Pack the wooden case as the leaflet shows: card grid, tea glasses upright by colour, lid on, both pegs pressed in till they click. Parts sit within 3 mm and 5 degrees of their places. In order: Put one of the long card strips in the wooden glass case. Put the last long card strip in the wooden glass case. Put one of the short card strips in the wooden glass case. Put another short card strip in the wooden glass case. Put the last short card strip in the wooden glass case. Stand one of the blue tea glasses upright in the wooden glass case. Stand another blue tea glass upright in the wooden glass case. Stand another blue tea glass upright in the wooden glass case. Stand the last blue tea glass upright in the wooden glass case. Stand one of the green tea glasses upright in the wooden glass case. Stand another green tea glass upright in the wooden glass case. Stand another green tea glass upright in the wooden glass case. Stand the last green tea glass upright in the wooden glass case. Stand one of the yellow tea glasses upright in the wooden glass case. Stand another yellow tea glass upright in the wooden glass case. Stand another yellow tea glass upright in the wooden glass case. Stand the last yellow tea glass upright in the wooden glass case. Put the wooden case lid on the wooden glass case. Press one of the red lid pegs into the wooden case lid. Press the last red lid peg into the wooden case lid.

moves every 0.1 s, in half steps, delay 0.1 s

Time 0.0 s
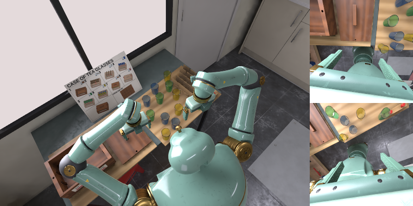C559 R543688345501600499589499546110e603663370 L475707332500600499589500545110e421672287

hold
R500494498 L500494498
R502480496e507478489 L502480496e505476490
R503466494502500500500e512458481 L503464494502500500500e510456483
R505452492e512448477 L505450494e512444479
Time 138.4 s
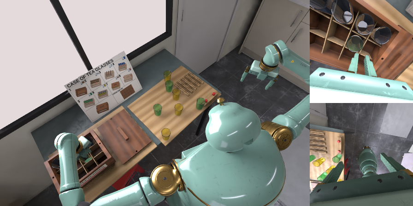C559 R623696387500600500588500453110e682671357 L407739319503600505560494580018e430686247

L600500547
L600500547
L598500547
L597500549e488492555
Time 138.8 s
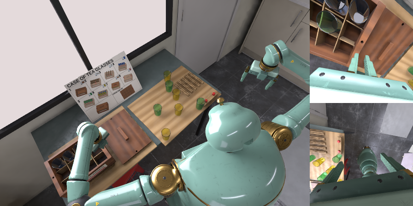C559 R623696387500600500588500453110e682671357 L428739329503600505560495580018e428686254

L599500549e489488565
L600500547e490486571
L600500545e496492580
L596498546
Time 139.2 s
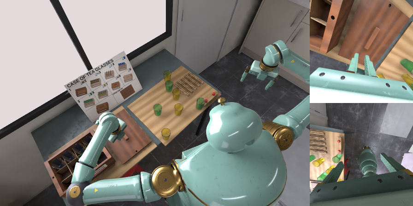C559 R623697387500600500588500453110e682671356 L450739339503600505560494580018e426684268

L598498545
L600498545
L598500545
L598500545
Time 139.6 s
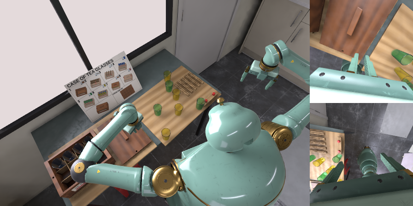C559 R623696387500600500588500453110e682671356 L471739350503600505560495580018e427682288

L598500545
L598500545
L600498545
L600498545
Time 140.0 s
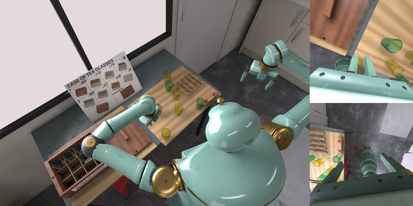C559 R623696387500600500588500453110e682671357 L489739358503600504560495580018e435679310

L600500545
L598500545
L598498545
L600498545e582504565
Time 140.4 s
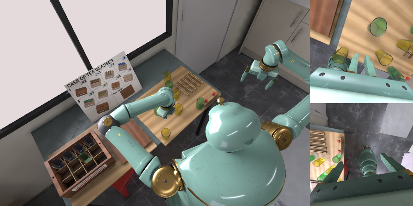C559 R623696387500600500588500453110e682671357 L511739368503600504560495580018e450677330

L600500545
L598500545
L598500545
L598500545
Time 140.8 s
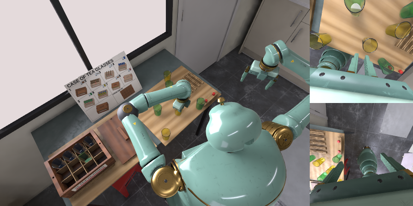C559 R623697387500600500588500453110e682671356 L535739379503600504560495580018e470676343

L598504543
L594512542
L577520534
L552526524
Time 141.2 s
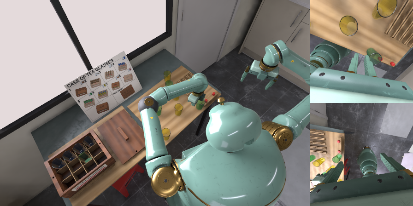C559 R623696387500600500588500453110e682671356 L556740389503600504560495580018e492678350

L527524515502500496500
L509516507
L500510502
L500506500
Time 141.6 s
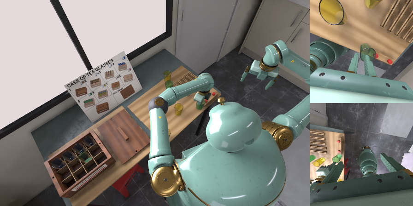C559 R623696387500600500588500453110e682671356 L564745392504600505560494580018e500682352

L500504500
hold
hold
hold
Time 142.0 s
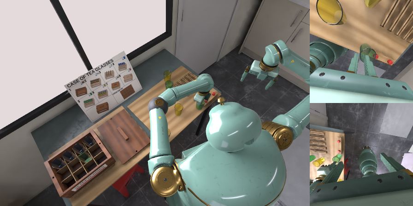C559 R623696387500600500588500453110e682671356 L564746392504600505560493580018e500683352

L498518498500500502500
L498536498e502528500
L498536500
L500528500
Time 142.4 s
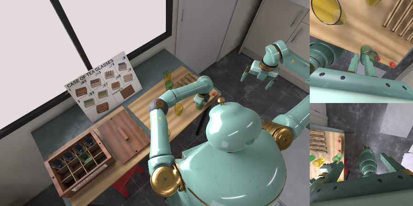C559 R623697387500600500588500453110e682671356 L564751392503600505560494580018e500686352

L500514500
L500504500
hold
hold
L500498498500500500482
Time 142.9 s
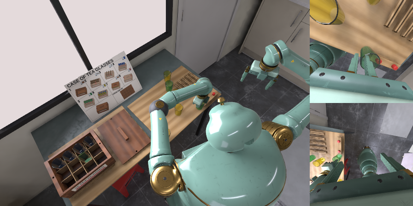C559 R623696387500600500588500453110e682671356 L564754392503600505560494580018e500689352

hold
hold
hold
L500496500
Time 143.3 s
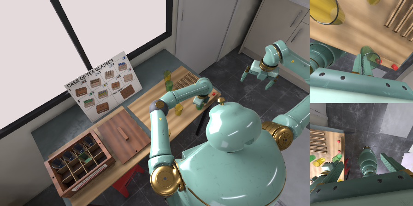C559 R623697387500600500588500453110e682671356 L564754392503600505560494580005e500689352

L500480500
L500460498
L500434498
L498414498
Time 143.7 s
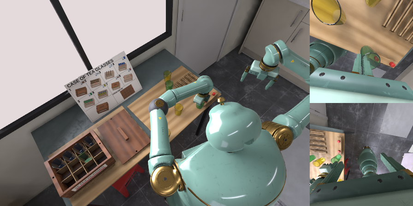C559 R623697387500600500588500453110e682671356 L564748392503600505560494580005e500686352

L489402493
L475404487
L450422477
L425444466
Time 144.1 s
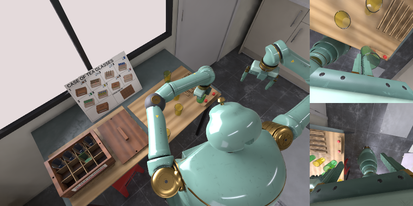C559 R623697387500600500588500453110e682671356 L560728391503600506560493580005e497673350

L410468458
L402486455e401494469
L402496455
L402498455
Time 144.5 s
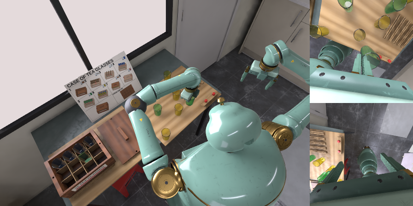C559 R623697387500600500588500453110e682671356 L540722382504600506560493580005e477667344

L402500455
L400500455
L400500455
L400502453e421516431
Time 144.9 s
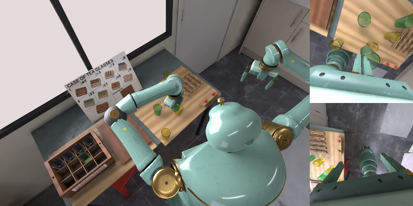C559 R623696387500600500588500453110e682671356 L519722372504600506560493580005e457667333

L400502453
L402502453
L402500453
L402500453
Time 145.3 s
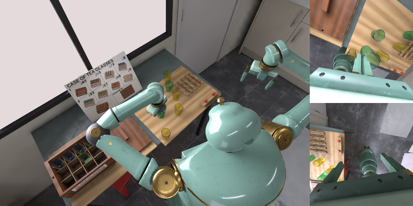C559 R623696387500600500588500453110e682671356 L497722362504600505560493580005e440670316

L402500453
L402500453
L403502451
L403502451
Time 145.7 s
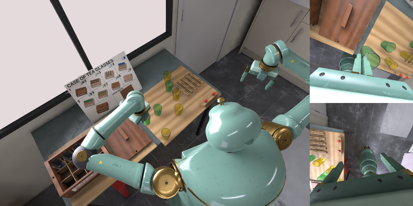C559 R623696387500600500588500453110e682671356 L476722352504600505560493580005e430674295

L405500452
L403500451
L403500451
L405502450
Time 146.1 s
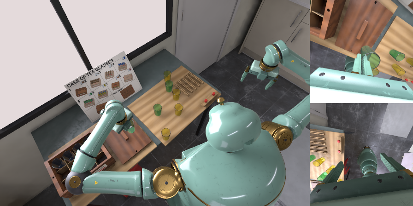C559 R623696387500600500588500453110e682671356 L455722342504600505560494580005e426679275

L403502449
L403500447
L405500448
L405500448
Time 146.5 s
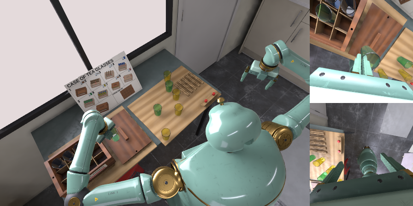C559 R623696387500600500588500453110e682671356 L434722331504600505560494580005e427683259

L403502447
L403502447
L405500448
L405500448
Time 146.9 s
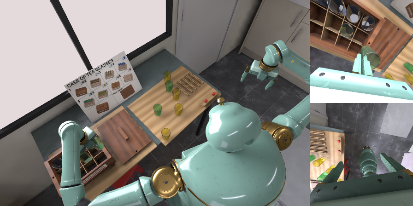C559 R623696387500600500588500453110e682671356 L416722321504600505560494580005e429685250

L405502448
L403502445
L407502448
L413506451
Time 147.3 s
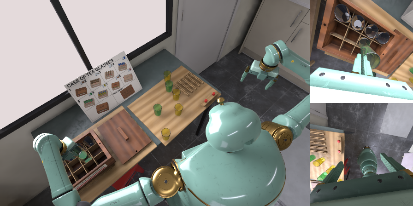C559 R623696387500600500588500453110e682671356 L393722309505600505560493580005e430685247

L432510461
L453510473
L475510487
L490510495
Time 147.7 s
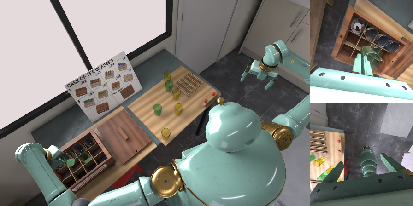C559 R623696387500600500588500453110e682671356 L381724302504600504560494580005e429685250

L498506498
L500504498
hold
hold
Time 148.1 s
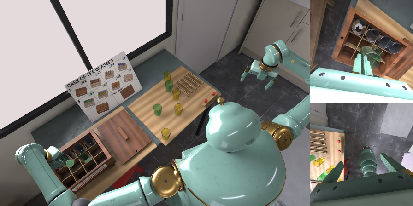C559 R623696387500600500588500453110e682671356 L380726301504600504560494580005e429685250

hold
L502516498
L504536498502500500500
L502554500
L500564500
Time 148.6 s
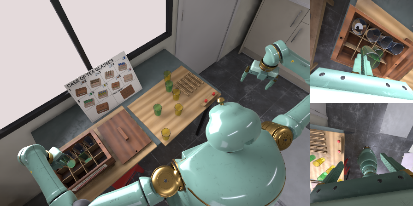C559 R623696387500600500588500453110e682671356 L380730301504600504560494580005e430686248

L500568500
L500566498
L500554498
L500540500
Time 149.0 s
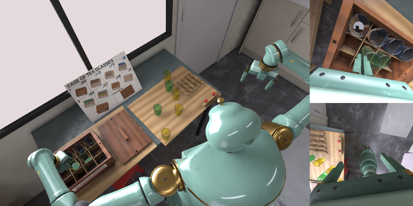C559 R623696387500600500588500453110e682671356 L380745301504600505560494580005e430687248

L500526500
L500516500
hold
hold
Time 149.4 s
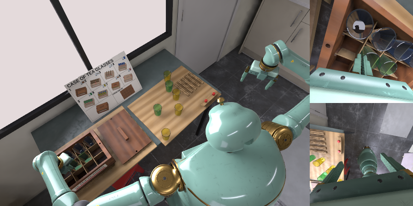C559 R623696387500600500588500453110e682671356 L380751301504600505560494580005e430687248

L502500498500500500513
hold
L500500500
hold
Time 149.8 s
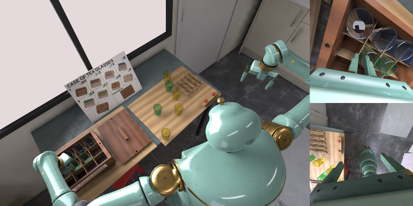C559 R623696387500600500588500453110e682671356 L380752301504600505560494580018e430687248

L500496500
L502474500
L508452503
L532446521
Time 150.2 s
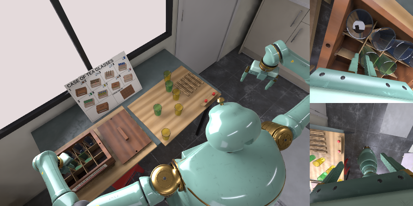C559 R623696387500600500588500453110e682671356 L380750301504600505560494580018e430687248

L558452542
L574468556
L584486563498500500500
L586496565498500500500
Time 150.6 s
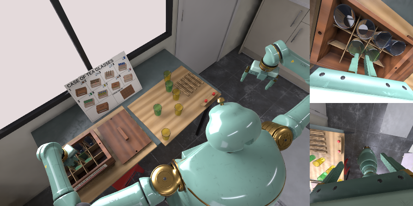C559 R623696387500600500588500453110e682671356 L391740309503600505560494580018e430686246

L588498566498500500500
L588500564496500502500
L588500564
L588500566498500500500
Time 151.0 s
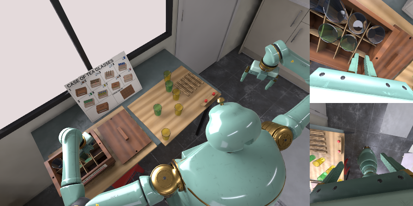C559 R623696387500600500588500453110e682671356 L407739322502600503560496580018e429686252

L586500565498500500500
L586500563e489496565
L586500563498502500500
L586498563498500502500
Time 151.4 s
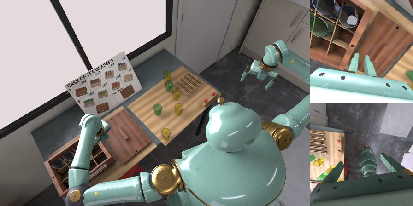C559 R623696387500600500588500453110e682671356 L428740338501600501559499580018e426686264

L586500561
L586498563498500500500
L584498563498502500500
L586500563498500502500
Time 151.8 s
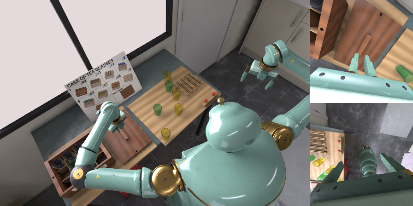C559 R623696387500600500588500453110e682671356 L447739352499600499559501580018e426685283

L586500563
L586498563500500500500
L586498563498500500500
L586498563498500502500
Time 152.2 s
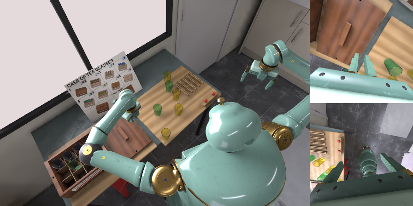C559 R623696387500600500588500453110e682671356 L466739366498600497559504580018e432684304

L584498563
L584500563500500500500
L584502563500500500500
L582508561500502502500
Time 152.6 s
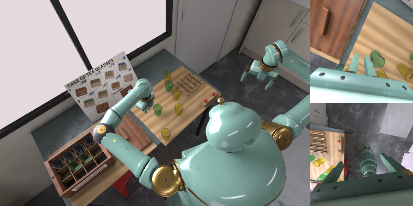C559 R623696387500600500588500453110e682671356 L484739380497600495559506580018e444682323

L574514556
L556520542
L533524526
L513520511
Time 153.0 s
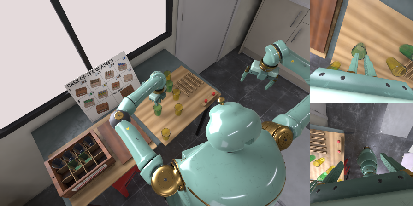C559 R623697387500600500588500453110e682671356 L500743392495600494560508580018e459683337

L502512502
L500506500
L500504500
hold
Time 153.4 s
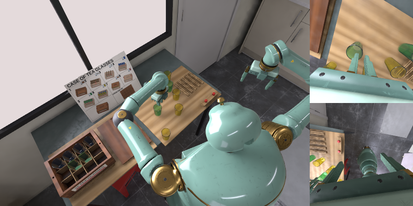C559 R623696387500600500588500453110e682671356 L502746394496600495560507580018e461685339

hold
hold
hold
L498518498498498500500
L496536498
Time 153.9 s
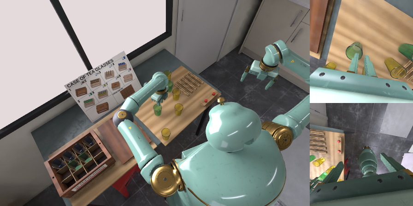C559 R623696387500600500588500453110e682671356 L502746394496600495560507580018e461685339

L498538498
L498528500
L498516498
hold
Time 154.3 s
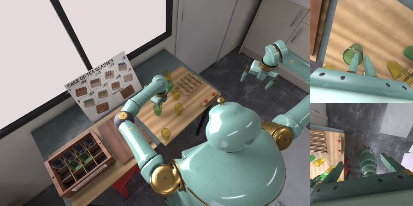C559 R623697387500600500588500453110e682671356 L502754394496600494559507580018e461689339

hold
hold
L500498500500500500482
hold
hold
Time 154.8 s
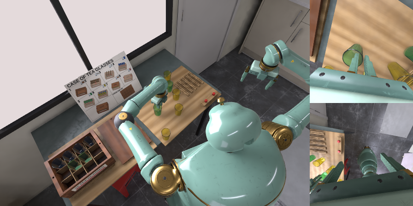C559 R623696387500600500588500453110e682671356 L501754393496600494559507580017e461690339

hold
L500488498
L500472498
L500446498
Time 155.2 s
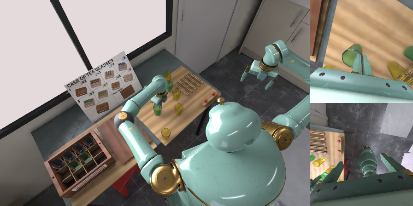C559 R623697387500600500588500453110e682671356 L501753393496600494559507580005e461689339

L502422498
L496408496
L485402486
L465412472
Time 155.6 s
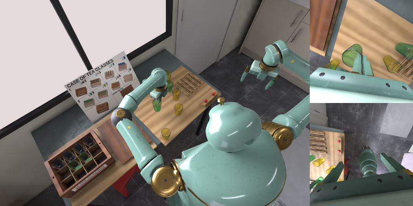C559 R623697387500600500588500453110e682671356 L501738393496600494559507580005e460680338

L438436457498498500500e451466455
L421460445498496500500e438482441
L414480439498492500500e431492428
L414492437498490500500e437502429
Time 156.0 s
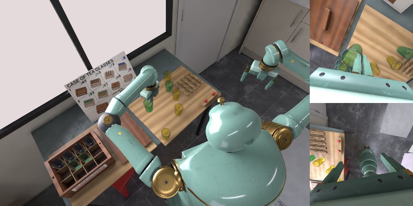C559 R623696387500600500588500453110e682671356 L487723383496600494557507582005e450671328

L412498436498488500500e442506425
L410498436498488502500
L412500436498488502500
L412500436500488500500
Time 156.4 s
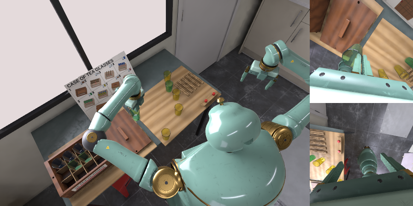C559 R623696387500600500588500453110e682671356 L468723370496600494550507586005e437672311

L412500436500488500500
L412500436498488500500
L410500436498488500500
L410500436498488502500
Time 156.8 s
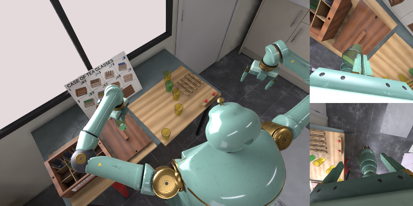C559 R623696387500600500588500453110e682671356 L449723356498600494542507590005e429674292

L412500436498488502500
L412500438500488500500
L412500438500488500500
L412500436498486502500
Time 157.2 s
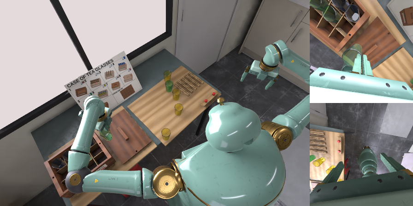C559 R623696387500600500588500453110e682671356 L429722342499600493534507594005e426678276

L412500436498486502500
L412500436500488502500
L412502438500488502500
L410502436500488500500
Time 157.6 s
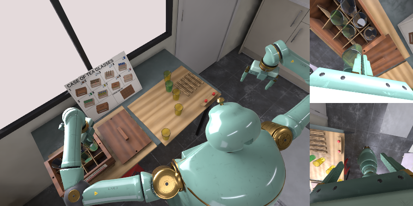C559 R623696387500600500588500453110e682671356 L410723329499600493524507597005e426682264

L412500436500488500500
L412500436498488502500
L410500438498488502500
L414500441500490502500
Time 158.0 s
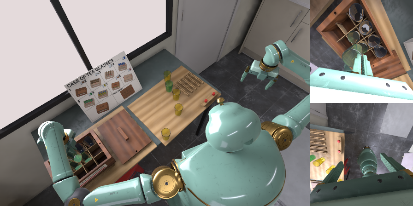C559 R623696387500600500588500453110e682671356 L391723315500600492516507598005e427684258

L416502441500494502500
L429506448500496502500
L448510462
L466510476
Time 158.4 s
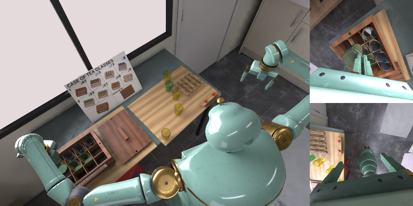C559 R623696387500600500588500453110e682671356 L375724303501600493511507599005e427683259

L485508490
L498506498
L502504500
L500502500
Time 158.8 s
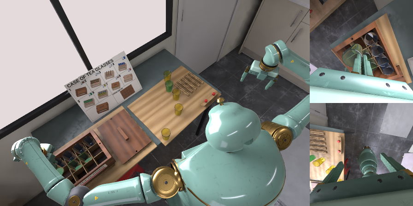C559 R623696387500600500588500453110e682671356 L372726301500600493511507599005e427684260

hold
hold
hold
L500524500498500502500
L498550502
